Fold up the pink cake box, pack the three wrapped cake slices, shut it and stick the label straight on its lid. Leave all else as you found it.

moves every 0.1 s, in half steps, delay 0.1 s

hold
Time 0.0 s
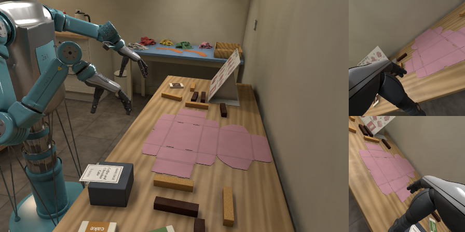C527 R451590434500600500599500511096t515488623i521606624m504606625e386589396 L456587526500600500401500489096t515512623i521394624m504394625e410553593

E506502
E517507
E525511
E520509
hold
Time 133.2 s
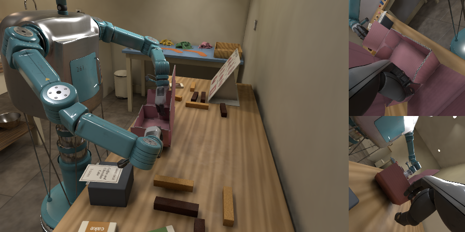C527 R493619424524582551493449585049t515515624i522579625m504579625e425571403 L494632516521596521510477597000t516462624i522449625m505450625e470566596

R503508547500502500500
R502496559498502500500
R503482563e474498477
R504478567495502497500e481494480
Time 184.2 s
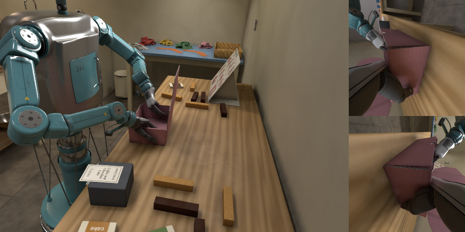C527 R487636460566571475529507595004t512545623i521563623m505565623e401587398 L495634519573568500506493600006t514461622i521439624m504440625e447588611

L501526498t504492497i500499500m500507497
L502526500500500502500t502492497i500501500m501505498
L502528500i500500499
L501530498500500500500t502492498
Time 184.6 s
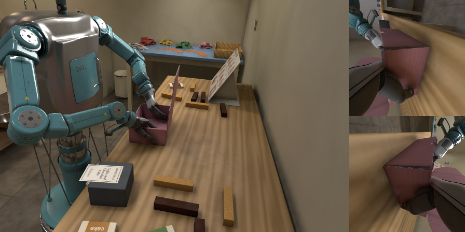C527 R487636460566571475529507595004t512545623i521563623m505565623e401587398 L495635518572570500505494600007t514464623i521439623m504443624e447589611

L501532498i500499500m500502499
L502530500t503491498
Lm500501500
hold
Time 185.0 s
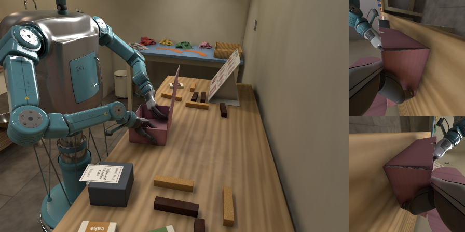C527 R487636460566571475529507595004t512545623i521563623m505565623e401587398 L494636517570571501505494600009t512466624i521439623m504445624e448589610

Lt504491497
hold
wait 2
R501506494t506524488i499490497m500493498 L505526503t504488496i500501500m500501499
R501500494t502507497i500497499m500498499 L505524505t505480493i500506498m500504498
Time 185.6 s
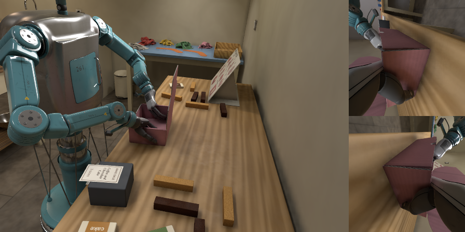C527 R487636460566571475529507595004t512545623i521563623m505565623e401587398 L494636517570572501505494600009t512466623i521439623m504445624e448589610

R503494495t500499500i500501500m500501500 Lt505478492i500508498m500505498
R505486497501496494500t500499500i500501500m500501500 L506524507t505477492i500508498m500506498
R508478500501486496500t499499500i500502500m500502500 Lm500507498
R509470504502478500500t499498500i500502500m500502500 Lt505478491
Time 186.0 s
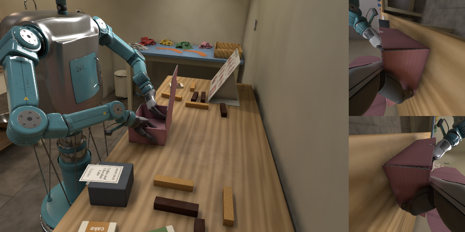C527 R487634460567570476527507596008t512543623i521565623m505566624e401585396 L494636518570572501505494600004t513463623i521444622m504444624e448589610

R503452505508480515500t500491500i500508501m500507501 Lm501507497
R494434508512488532500t502482500i500509501m499507501
R488420511515492544500t503480499i500508501m499505501
R489418523518492549500t502487500i500503501m499501501
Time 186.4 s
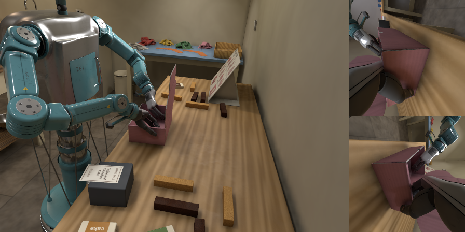C527 R486623461559580488515504599027t513531624i521573624m505573624e409571391 L494636518570572501505494600004t513463623i521444622m505444624e448589610

R504440559518494541500t501496501i500500501m499498501e565462524
R521470596515498529500i500497501m500497501e578492551
R531488614513502520500i500496500m500497500
R534494617514502515500i500496500
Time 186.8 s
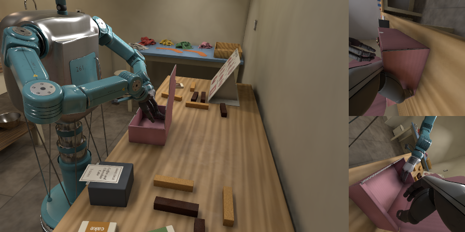C527 R487613476536593500512496599035t515523624i521573625m504571626e424567401 L494636518570572501505494600004t513463623i521444623m505444624e448589610

R532496618514502515500
R532496616512502516500
R532500608511502514500
R528508590511500510500
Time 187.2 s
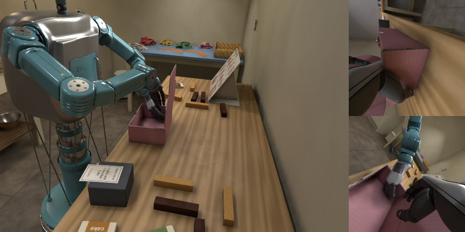C527 R493612502525597508515488598032t515523624i521570625m504570625e438570420 L494636518570572501505494600004t513463623i521444623m505444624e448589610

R517526554508500506500
R507538521e503514520
R503530503
hold
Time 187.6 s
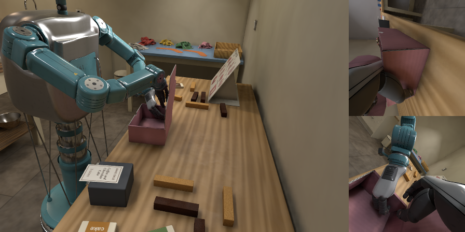C527 R495617512521597512515485598032t515523624i521570625m504570625e440573426 L494636518570572501505494600004t513463623i521444623m505444624e448589610

hold
hold
R503512497
R503520497500502500500
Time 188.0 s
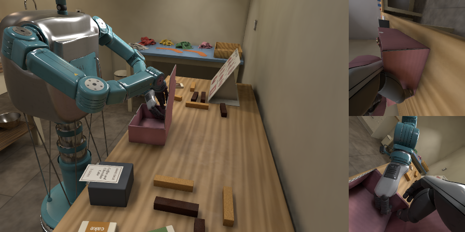C527 R495617512521597512515485598032t515523624i521570625m504570625e439573426 L494636518570572501505494600004t513463623i521444623m505444624e448589610

R503524497
R503524495
R503530493
R502536491
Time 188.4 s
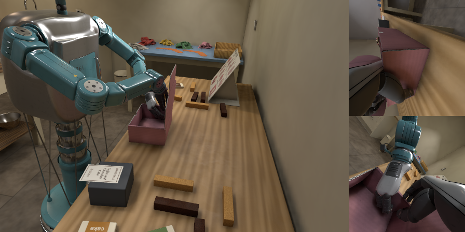C527 R495619512522597514516483597032t515523624i521570625m504570625e439575426 L494636518570571501505494600004t513463623i521444623m505444625e448589610

R503536493
Ri501500501
R503534493
Ri501500502
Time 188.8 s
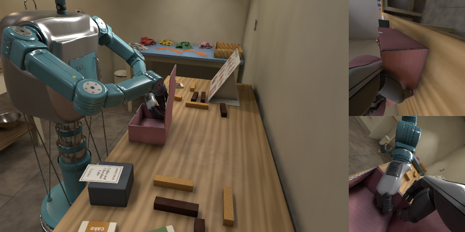C527 R495620512523596515516481597032t515523625i521570625m504570625e438575426 L494636518570571501505494600004t512463623i521444623m505444625e448589610

hold
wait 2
R503524495i501500501 L505516505t504484494i499504498m500506497
R503514495 L505510505t501494498i500501499m500502499
R503504497 L505504503t500501500i500499500m500499500
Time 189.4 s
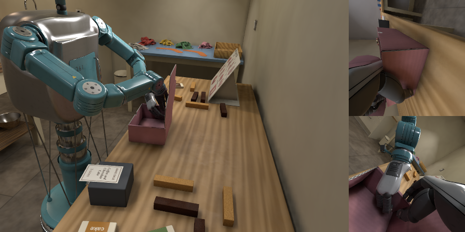C527 R495619511522596515516482597032t515523625i521571626m504570625e438575426 L494636518570572501505494600005t512463623i521443623m505443625e448589611

R502492500i501498500 L505498503t500502500m500499500
R502482501 L505494503t500502500i500499500m500499500
R500474500i500499499 L504488501t500502500i500498500m500498500
R490472482i499500499 L502482500t500507500i500493501m500493500
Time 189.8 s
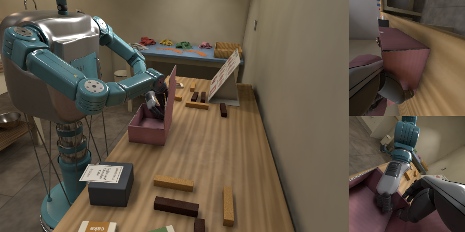C527 R496617511521597512516484597032t515523625i522570626m504570625e439573425 L495635519571570501505493600009t512466623i521442623m505441625e447588611

R482470457 L500478500t502508501i500491502m500492500
R475470436 L498470500499502506500
R472470426 L496460501498504517500t502503501
R471470414e460478425 L492448502498504527500i500500501
